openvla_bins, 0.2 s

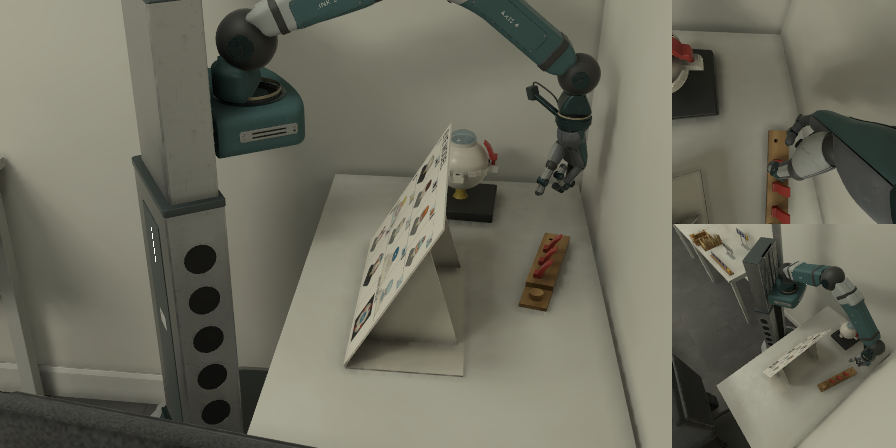R 404 -62 1714, -52 84 13, 71 35 61, 3, tips 18 36 125, 23 70 99, 5 40 64. Base. Camera 887, -2 -88 -47

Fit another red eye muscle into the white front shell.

133 141 119 127 89 107 9 128 128 128 128 128 128 128 128 128 128 128 128
